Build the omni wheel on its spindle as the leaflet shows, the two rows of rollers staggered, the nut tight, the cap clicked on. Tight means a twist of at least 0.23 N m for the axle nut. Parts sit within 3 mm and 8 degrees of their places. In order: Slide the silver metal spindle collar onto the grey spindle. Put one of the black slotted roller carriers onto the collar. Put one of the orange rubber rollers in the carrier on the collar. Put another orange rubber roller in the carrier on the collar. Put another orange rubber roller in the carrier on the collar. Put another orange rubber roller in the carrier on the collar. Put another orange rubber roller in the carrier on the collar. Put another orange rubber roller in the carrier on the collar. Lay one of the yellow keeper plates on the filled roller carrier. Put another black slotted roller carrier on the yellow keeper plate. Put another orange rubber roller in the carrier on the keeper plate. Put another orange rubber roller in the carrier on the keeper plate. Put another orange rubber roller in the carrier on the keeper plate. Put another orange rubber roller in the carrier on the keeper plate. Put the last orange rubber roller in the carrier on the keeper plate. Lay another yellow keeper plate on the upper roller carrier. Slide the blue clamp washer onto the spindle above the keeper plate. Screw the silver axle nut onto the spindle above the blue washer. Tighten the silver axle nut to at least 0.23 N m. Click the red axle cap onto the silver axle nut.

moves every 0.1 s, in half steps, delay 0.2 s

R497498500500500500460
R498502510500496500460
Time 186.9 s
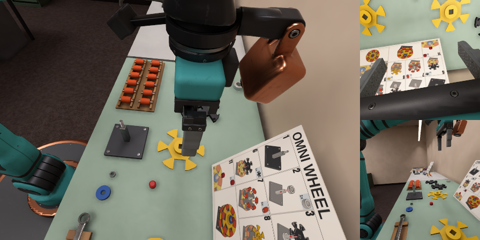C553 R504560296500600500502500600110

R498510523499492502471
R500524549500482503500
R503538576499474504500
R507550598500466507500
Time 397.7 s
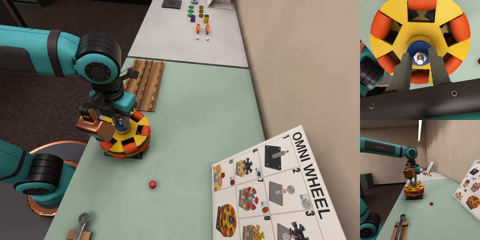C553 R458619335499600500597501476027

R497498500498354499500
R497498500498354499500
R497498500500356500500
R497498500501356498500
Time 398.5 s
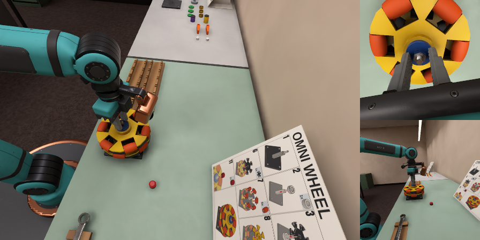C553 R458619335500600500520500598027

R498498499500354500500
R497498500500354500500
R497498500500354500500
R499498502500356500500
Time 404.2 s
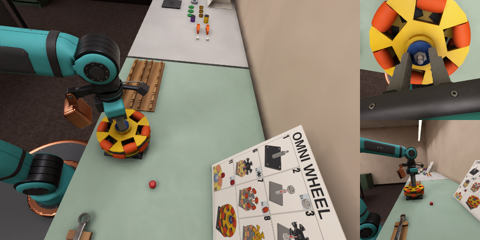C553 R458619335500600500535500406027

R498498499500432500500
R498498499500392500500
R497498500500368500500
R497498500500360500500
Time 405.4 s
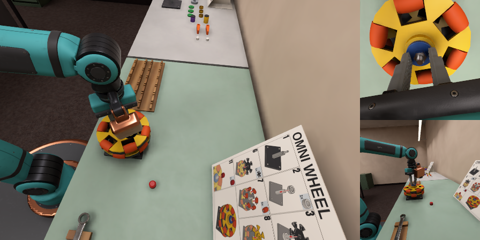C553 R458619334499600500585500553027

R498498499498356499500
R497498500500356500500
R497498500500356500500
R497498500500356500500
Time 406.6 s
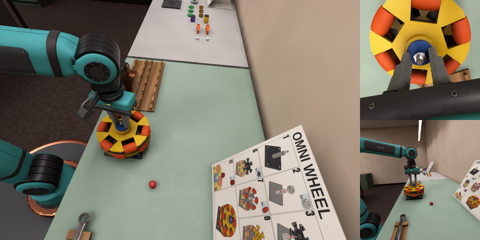C553 R458619334501600500401501516027

R498498499499356502500
R500498500499380502500
R497498500499422502500
hold
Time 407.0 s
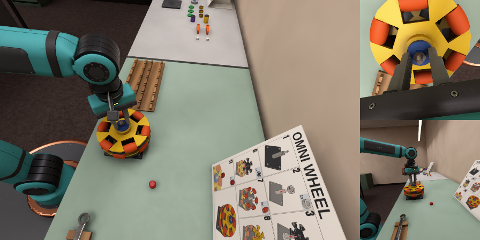C553 R458619334501600500420500440027

R497498500
R498498499500496500500
hold
R498498499500500500473
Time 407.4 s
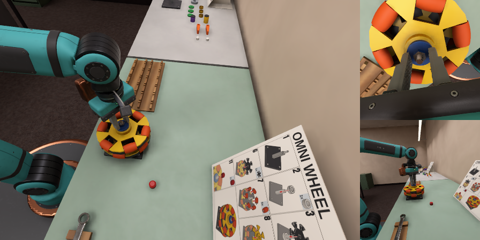C553 R458619334500600500437500423027

hold
hold
R497498500
R497498500500524500500
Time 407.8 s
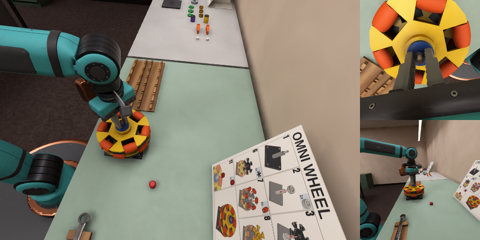C553 R458619334500600500437500422016

R497498500500566500500
R497498500500608500500
R497498500500632500500
R497498500501640498500
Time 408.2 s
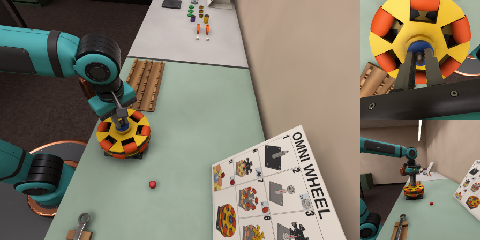C553 R458619334500600500423500436016

R497498500501642498500
R497498500500644500500
R497498500500646500500
R497498500500646500500
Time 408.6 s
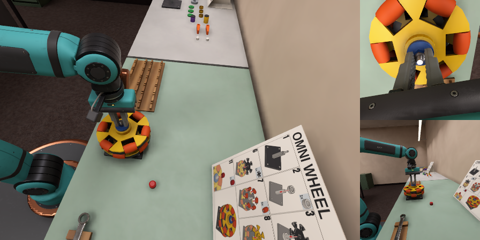C553 R458619334500600500400500508016

R497498500500644500500
R497498500500644500500
R497498500500644500500
R497498500500644500500
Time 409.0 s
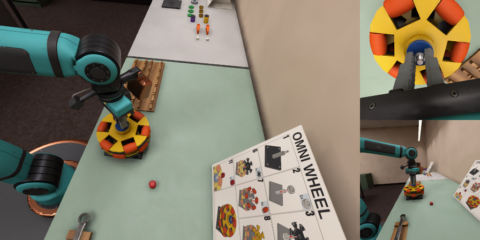C553 R458619334500600500437500577016

R497498500500644500500
R497498500500646500500
R497498500500646500500
R497498500500646500500
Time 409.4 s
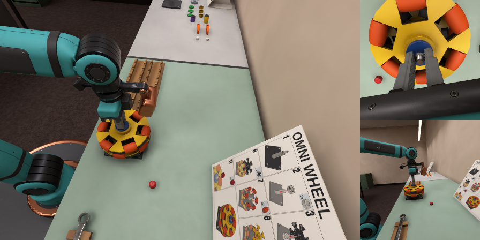C553 R458619334500600500512500599016

R497498500500644500500
R497498500500644500500
R497498500500644500500
R497498500500644500500
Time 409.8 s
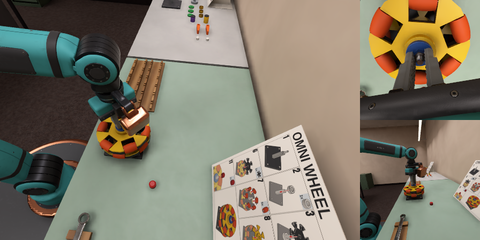C553 R458619334500600500580500560016

R497498500500646500500
R497498500500646500500
R497498500500646500500
R497498500502646501500
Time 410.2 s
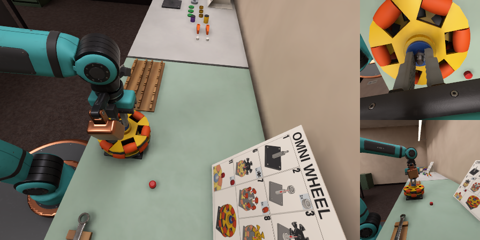C553 R458619334501600500599499484016

R497498500502646501500
R497498500502622501500
R497498500500580500500
hold
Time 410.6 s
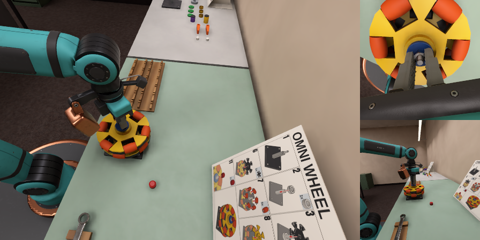C553 R458619334500600500558500418016

hold
hold
hold
R497498500500502500515
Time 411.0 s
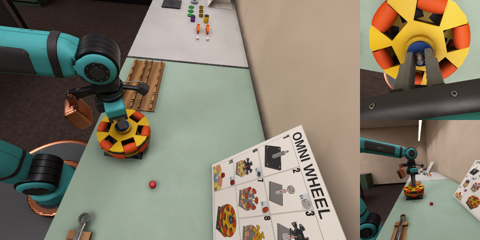C553 R458619334500600500536500407016

R497498500500502500511
hold
hold
R500498500500494500500
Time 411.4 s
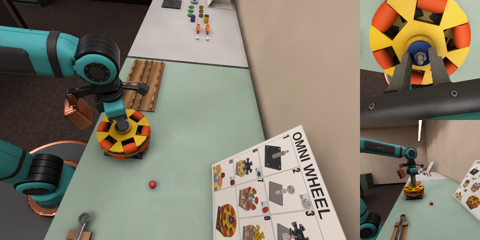C553 R458619335500600500536500407027

R498498499500460500500
R498498499500424500500
R497498500500394500500
R497498500500380500500
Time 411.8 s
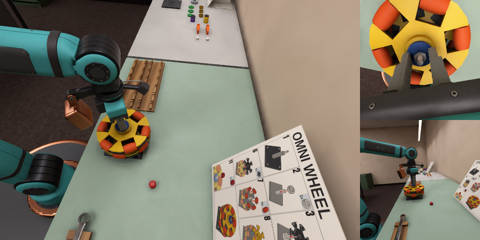C553 R458619334500600500545500411027

R497498500500376500500
R498498499500382500500
R498498499500414500500
hold
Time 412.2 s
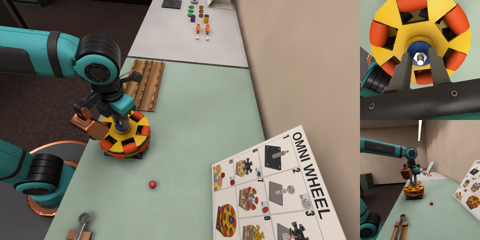C553 R458619334500600500590500456027

hold
hold
R497498500500498500500
R499498502500500500473
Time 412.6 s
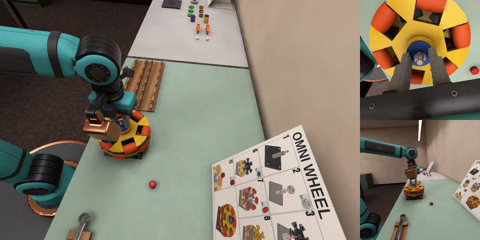C553 R458619334500600500599500484027

hold
hold
hold
R497498500500504500500
R497498500500528500500
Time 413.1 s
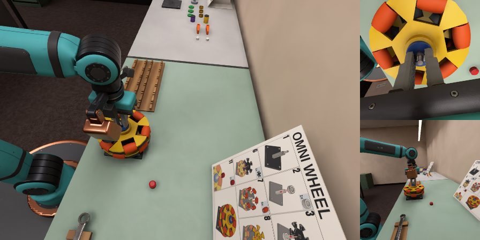C553 R458619334500600500599500484016

R497498500500554500500
R497498500500578500500
R497498500500584500500
R497498500500564500500
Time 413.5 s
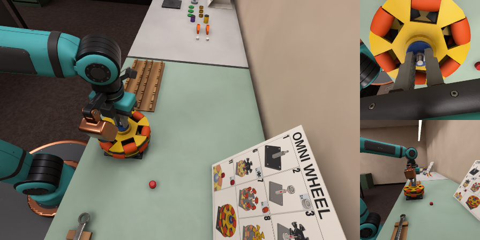C553 R458619334500600500595500469016

R497498500500538500500
hold
hold
hold
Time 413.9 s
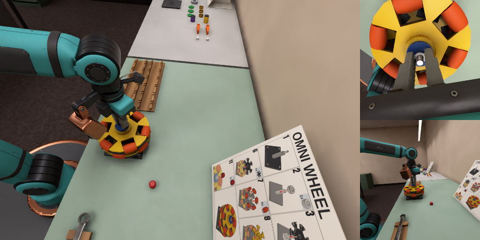C553 R458619334500600500581500441016

hold
R497498500500504500515
R497498500500504500511
R498498499500502500500
hold
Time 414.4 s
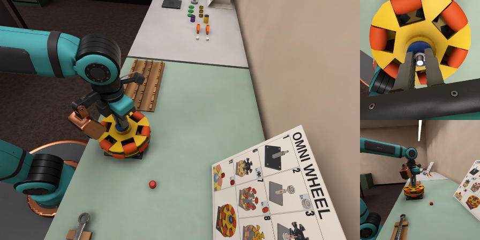C553 R458619334500600500580500440025

R498490499
R497476500
R504460491
R516448474500502500500
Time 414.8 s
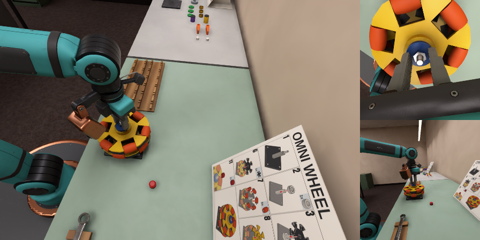C553 R458619334500600500579500439027

R533458450
R549484427500504500500
R560514408500504500512
R567532398
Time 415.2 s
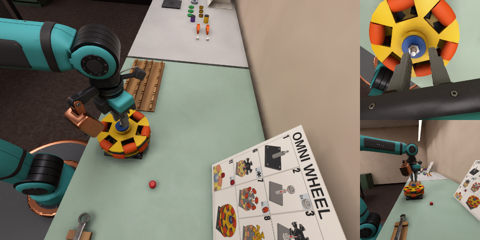C553 R460613331500600500579500438027

R567540393498504499500
R568544392498504499500
R565552397498504499500
R563564403498504499500
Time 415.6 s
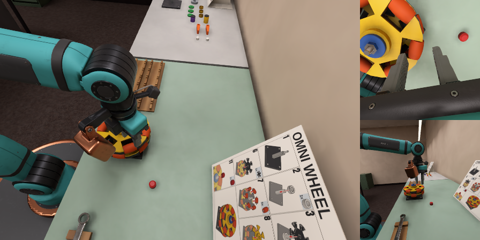C553 R470616316500600501578501437039

R552576419498504499500
R537584440
R521578463
R509564480
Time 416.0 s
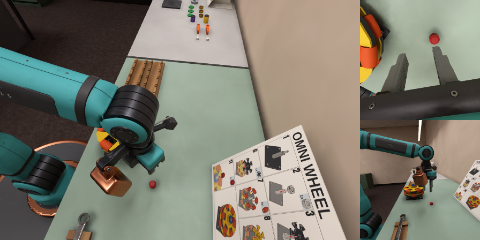C553 R481625300500600501576501435039

R503540492
R500522497
hold
hold
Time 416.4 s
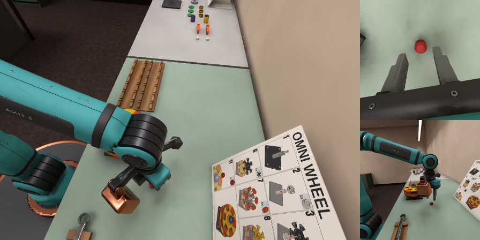C553 R484636296500600501576500435039

hold
hold
R500514500
R500530500
R500540500
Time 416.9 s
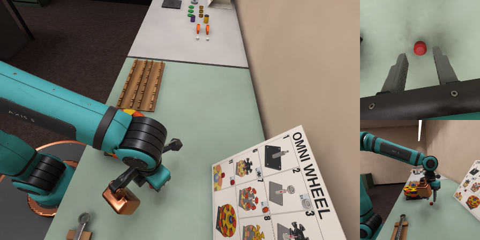C553 R483638296500600500576500435039

R499538502
R497524500
R497512500
hold
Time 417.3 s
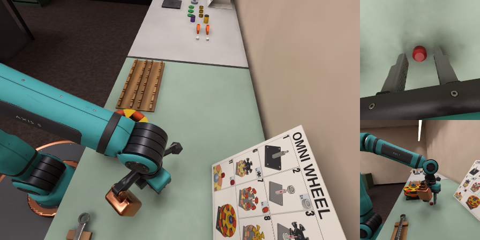C553 R484643296500600500576500435039

hold
R499498502500500500461
hold
hold
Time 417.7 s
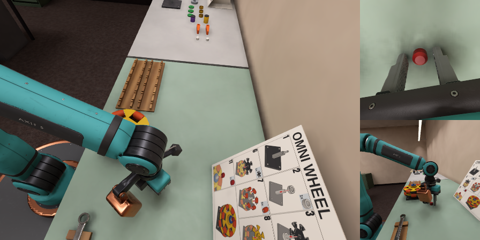C553 R484645296500600500576500435039

hold
R498496499
R498484499
R497466500
R495436507
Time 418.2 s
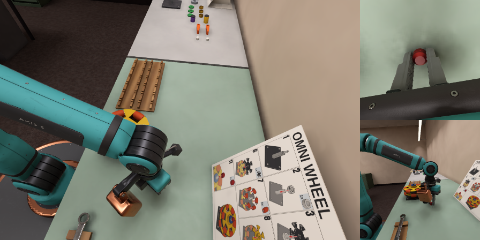C553 R484645296500600500576500435021

R491412513
R479396530
R468390546
R453400567
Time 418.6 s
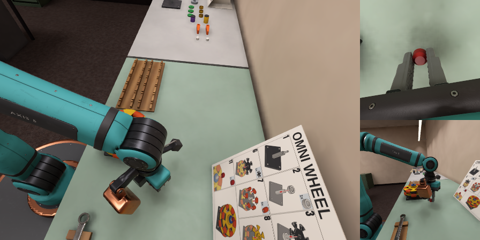C553 R483637296500600500576500435021

R443410582
R435428596
R431438603
R427446608
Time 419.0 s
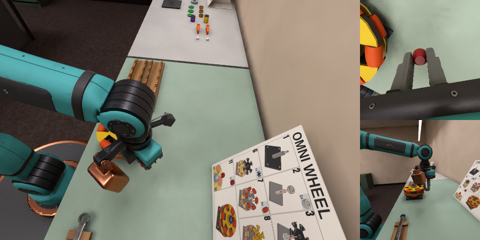C553 R477621305500600500576499434021

R427450608502500501500
R430458600
R439468587
R456488562
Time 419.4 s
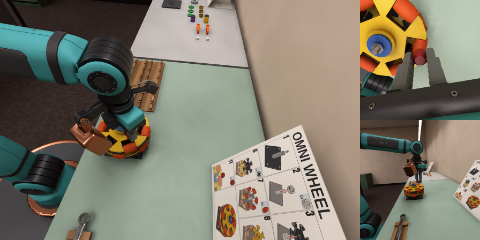C553 R466612322501600499576499434021

R472506539
R486514520
hold
hold
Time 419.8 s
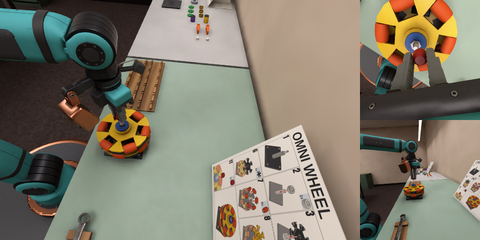C553 R459609333500600500575500434021

hold
hold
R498506499
R498514499
R498522499
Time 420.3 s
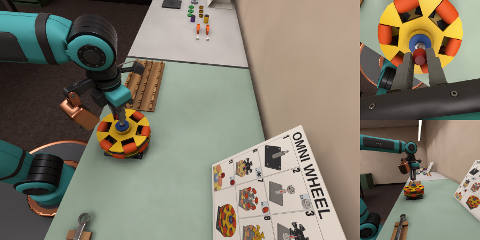C553 R458610335500600500576500434021

R498522499
R497524500
R497522500
R497522500
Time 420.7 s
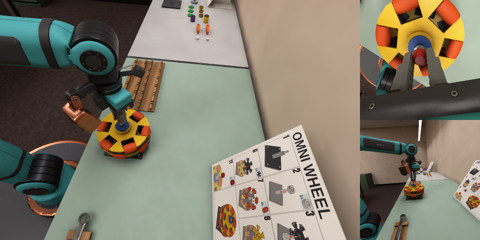C553 R458613334500600500576500434021

R498518499
R498514499
R500512500
R500506500
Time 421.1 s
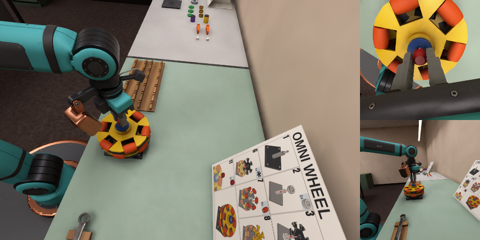C553 R458616334500600500576500434021

R500500500
R500496500
R500494500
hold
hold
R500492500498500499524
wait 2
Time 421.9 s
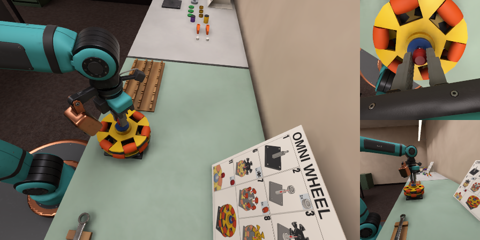C553 R458616334500600500576500434021

R497496500500500500500
R497496500
R497484500
R497468500
R499446502
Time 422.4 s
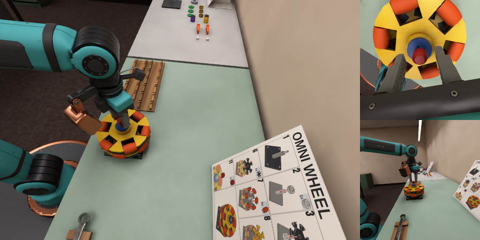C553 R458615334500600500576500434045

R500428503
R511418512
R518416523
R530426538
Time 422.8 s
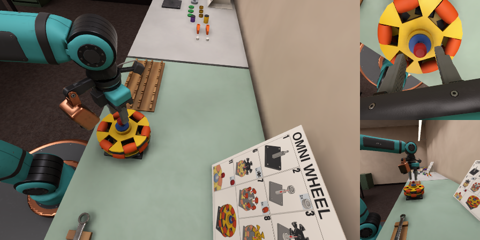C553 R458608335500600500576500434045

R537440545
R535460544
R528474534
R514486522
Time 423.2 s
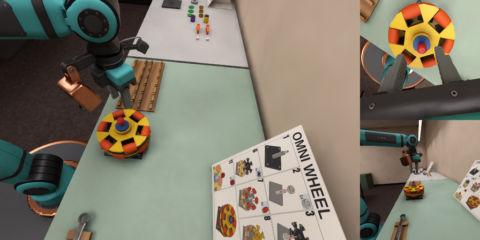C553 R462596339500600499576500434045

hold
hold
hold
hold
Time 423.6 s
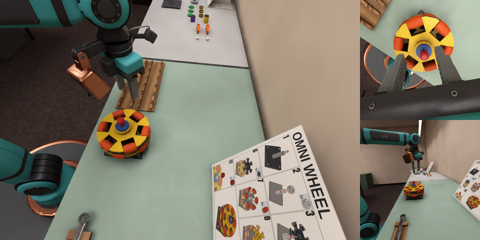C553 R466593344500600499576500434045

hold
hold
hold
hold
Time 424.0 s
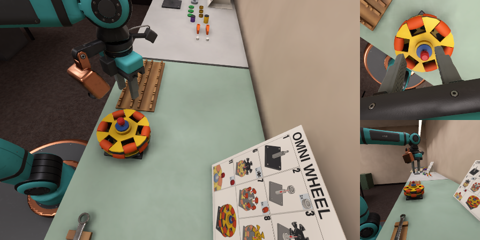C553 R466593344500600500576500434045

hold
hold
hold
hold
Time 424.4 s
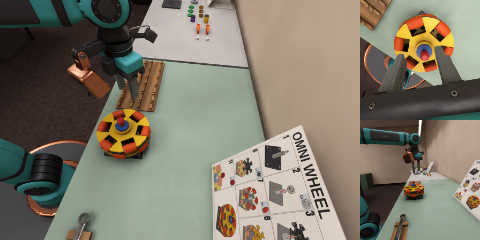C553 R466593344500600500576500434045

done
